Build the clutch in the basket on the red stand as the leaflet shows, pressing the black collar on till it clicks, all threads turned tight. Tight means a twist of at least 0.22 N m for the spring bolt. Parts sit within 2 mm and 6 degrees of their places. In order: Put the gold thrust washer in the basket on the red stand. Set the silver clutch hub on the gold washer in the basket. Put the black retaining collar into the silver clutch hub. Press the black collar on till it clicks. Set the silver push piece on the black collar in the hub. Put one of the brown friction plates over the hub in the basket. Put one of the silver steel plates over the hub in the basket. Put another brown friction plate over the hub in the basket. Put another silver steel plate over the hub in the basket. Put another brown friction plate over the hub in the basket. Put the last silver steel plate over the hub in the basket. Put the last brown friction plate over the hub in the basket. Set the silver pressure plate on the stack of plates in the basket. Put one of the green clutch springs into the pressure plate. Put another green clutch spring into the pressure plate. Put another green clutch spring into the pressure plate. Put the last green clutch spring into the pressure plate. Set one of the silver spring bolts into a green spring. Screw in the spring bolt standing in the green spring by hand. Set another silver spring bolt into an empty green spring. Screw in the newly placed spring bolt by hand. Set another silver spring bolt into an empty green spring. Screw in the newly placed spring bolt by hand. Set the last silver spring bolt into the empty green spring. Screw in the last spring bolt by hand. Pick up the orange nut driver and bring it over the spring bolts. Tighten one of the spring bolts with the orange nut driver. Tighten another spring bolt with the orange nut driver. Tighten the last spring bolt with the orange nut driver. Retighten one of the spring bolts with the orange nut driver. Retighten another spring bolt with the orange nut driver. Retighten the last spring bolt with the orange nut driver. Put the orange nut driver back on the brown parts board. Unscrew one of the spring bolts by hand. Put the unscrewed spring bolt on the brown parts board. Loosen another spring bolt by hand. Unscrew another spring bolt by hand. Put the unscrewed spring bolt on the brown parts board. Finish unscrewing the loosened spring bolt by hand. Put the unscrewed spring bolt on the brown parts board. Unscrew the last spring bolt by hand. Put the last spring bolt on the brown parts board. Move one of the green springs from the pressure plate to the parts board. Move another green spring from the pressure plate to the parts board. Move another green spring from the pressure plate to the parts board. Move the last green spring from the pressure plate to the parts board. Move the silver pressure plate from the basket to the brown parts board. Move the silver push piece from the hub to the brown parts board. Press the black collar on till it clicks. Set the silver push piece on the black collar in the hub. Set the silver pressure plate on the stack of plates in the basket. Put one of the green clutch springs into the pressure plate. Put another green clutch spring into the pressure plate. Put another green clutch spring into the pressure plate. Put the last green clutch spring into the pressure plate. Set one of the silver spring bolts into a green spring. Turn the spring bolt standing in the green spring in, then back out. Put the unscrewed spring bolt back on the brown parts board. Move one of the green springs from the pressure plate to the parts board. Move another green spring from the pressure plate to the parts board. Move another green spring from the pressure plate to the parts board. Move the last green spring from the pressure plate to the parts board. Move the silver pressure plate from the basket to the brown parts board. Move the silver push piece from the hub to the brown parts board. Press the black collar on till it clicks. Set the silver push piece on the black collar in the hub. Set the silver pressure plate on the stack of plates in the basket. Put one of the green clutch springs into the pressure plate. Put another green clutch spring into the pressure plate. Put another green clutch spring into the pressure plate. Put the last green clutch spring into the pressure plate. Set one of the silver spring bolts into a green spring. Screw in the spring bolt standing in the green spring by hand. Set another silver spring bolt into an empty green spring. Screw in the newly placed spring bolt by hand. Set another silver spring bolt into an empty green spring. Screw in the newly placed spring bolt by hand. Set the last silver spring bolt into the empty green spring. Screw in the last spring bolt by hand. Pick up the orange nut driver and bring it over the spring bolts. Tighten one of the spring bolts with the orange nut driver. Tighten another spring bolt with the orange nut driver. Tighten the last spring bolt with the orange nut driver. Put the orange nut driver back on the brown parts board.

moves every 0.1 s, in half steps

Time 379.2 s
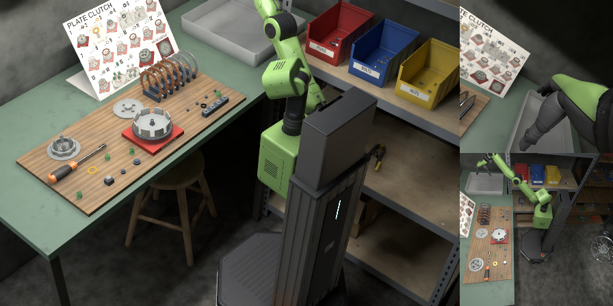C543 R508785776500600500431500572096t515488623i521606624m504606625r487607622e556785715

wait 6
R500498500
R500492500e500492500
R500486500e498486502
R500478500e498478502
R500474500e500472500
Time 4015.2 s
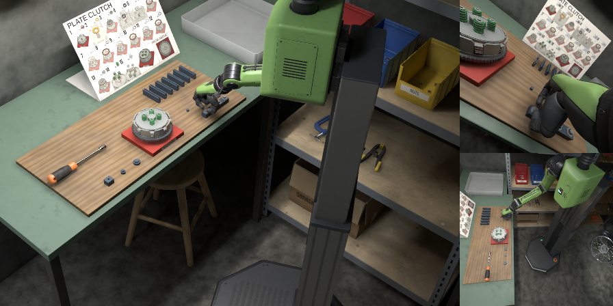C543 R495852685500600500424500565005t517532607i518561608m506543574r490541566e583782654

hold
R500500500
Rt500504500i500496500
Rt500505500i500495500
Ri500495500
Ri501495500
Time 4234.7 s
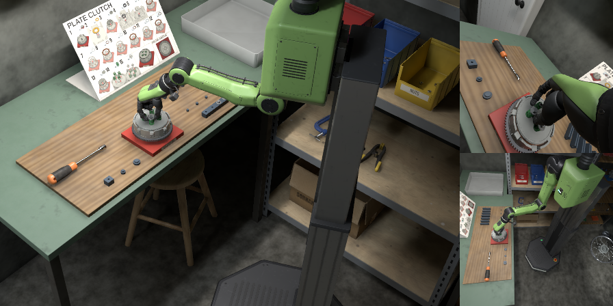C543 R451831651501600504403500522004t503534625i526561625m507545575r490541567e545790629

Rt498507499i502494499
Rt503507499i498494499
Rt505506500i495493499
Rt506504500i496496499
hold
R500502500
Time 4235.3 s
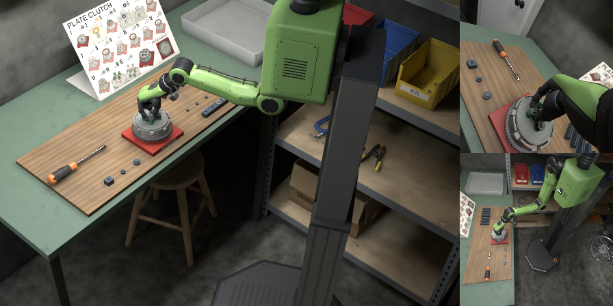C543 R451830650501600504403500522000t504538625i524557625m507545575r490541567e545790629

R500502500
Rt506503500i498496499
hold
hold
Rt506504499i498496498
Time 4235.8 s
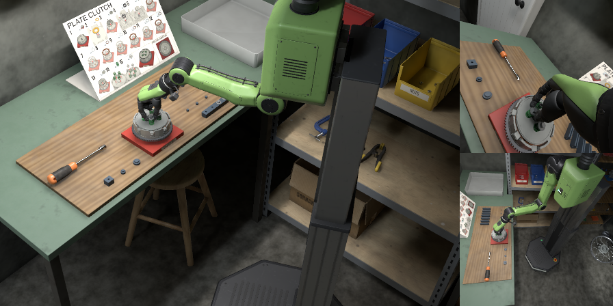C543 R451831651501600504403500522000t504537625i524558626m507545575r490541567e545790629

hold
Rt502500500i500500499
Rt499498500i502502500
Rt499497500i503503500
Rt498498500i503502500
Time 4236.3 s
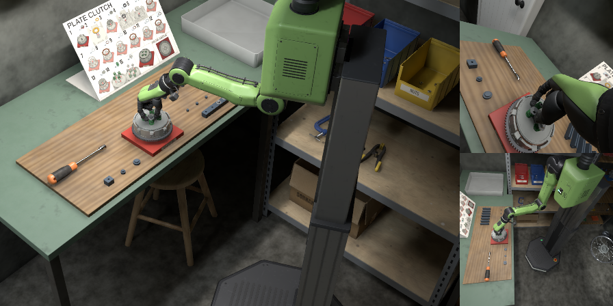C543 R451831651501600504403500522004t504534625i525561625m507545575r490541567e545790629

Rt498500500i503500500
Rt497502500i503498500
Rt497503500i502497500
Rt500504500i500496500
Rt502505499i497495499
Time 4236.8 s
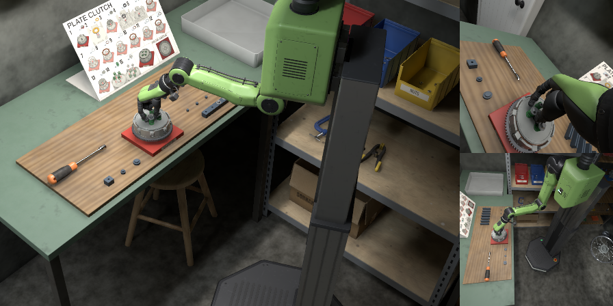C543 R451831650501600504403500523000t502537625i528558625m507545575r490541567e545790629

Rt505507499i496494499
Rt506505500i496496499
hold
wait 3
Rt505504499
hold
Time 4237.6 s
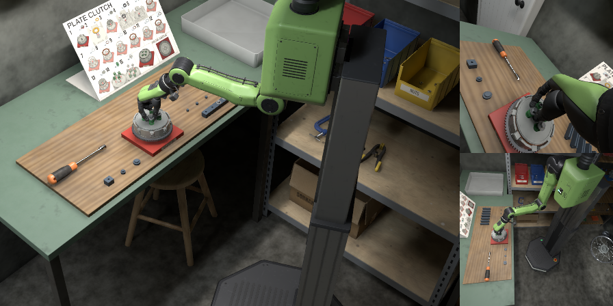C543 R451831651501600504403500522000t504538625i525557626m507545575r490541567e545790629

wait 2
Rt504505499i498495498
Rt502503500i499497499
Rt499499500i502501499
Rt498498500i504502499
Rt500496500i502503500
Rt504494500i496505500
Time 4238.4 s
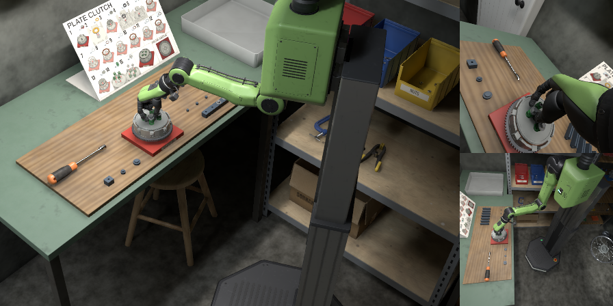C543 R451831651501600504403500522001t502536624i528559625m507545575r490541567e545790629

Rt509494500i491506500
Rt511495500i490505500
Rt499501500i501499500
Rt502499500i498500500m500499499r500500499
Rt504498500i497500500r500499499
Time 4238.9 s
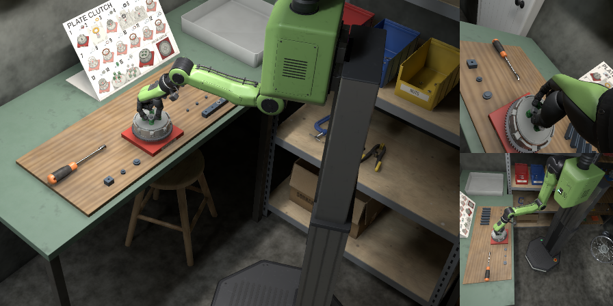C543 R451831651501600504403500522008t509531624i521564625m507544575r490541567e545790629

Rt506500500i494504500
Rt503506500i497499500
Rt501506500i499497500
Rt501500500
Ri500496500
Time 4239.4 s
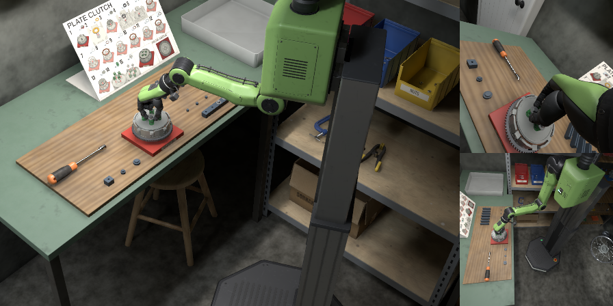C543 R451831650501600504403500522006t515532625i515563625m507544574r490540566e545790629

Rt501502499i500500501
Rt500508498i500497499m500500499r500500498
Rm500500497r500500497
Rr500500497
Rt501506499m500500497r500500497
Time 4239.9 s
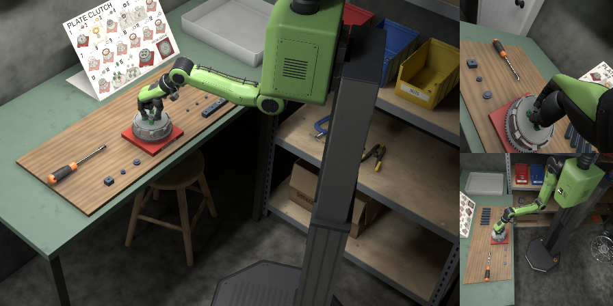C543 R451831651501600504403500522005t514533624i515563625m507544572r490540563e545790629

Rm500500497
Rr500501498
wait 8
Rt500504499i500496499m500500501r500500501
Rt500497500i500503500m500500502r500500502
Rt500495500i501505500m500500503r500500503
Rt496497500i504504500m500500503
Rt491500500i509500500m500500503r500500502
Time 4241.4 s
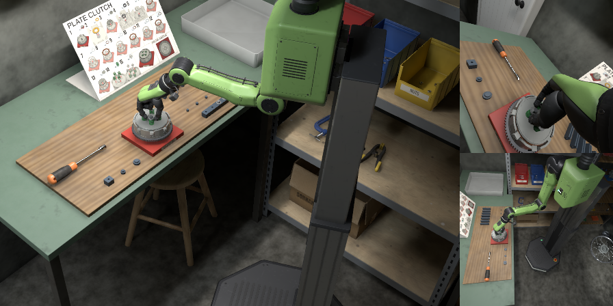C543 R451831651501600504403500522011t514529625i517566625m507544572r490541564e545790629

Rt487505500i511496500r500500502
Rt489507500i510494500m500501502
Rt495507500i504494500r500500502
Rt501508499i499493499
Rt505509499i496493499m500500501
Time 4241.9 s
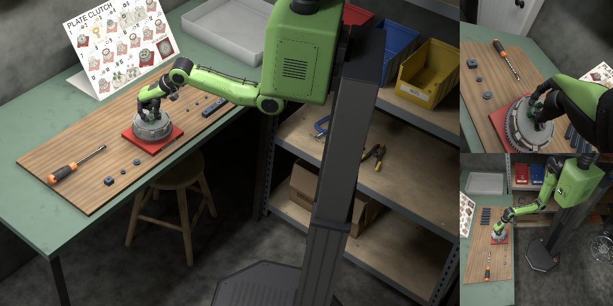C543 R451831650501600504403500522001t501536625i528559625m507545575r490541566e545790629

Rt506505500i496495499r500500501
hold
Rt505502500i497498499m500500501
Rt507502499i497499499
Rt507501499i496499499
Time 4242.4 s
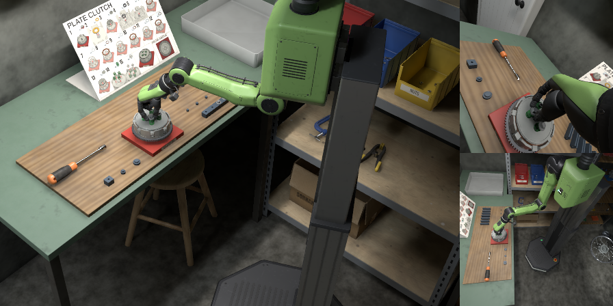C543 R451831651501600504403500522000t505537625i523558625m507544576r490541567e545790629

Rt509501499i495499499
Rt509502499i494498499
Rt509503499i495497499
Rt508504499i497497499
Rt505499500i498502500
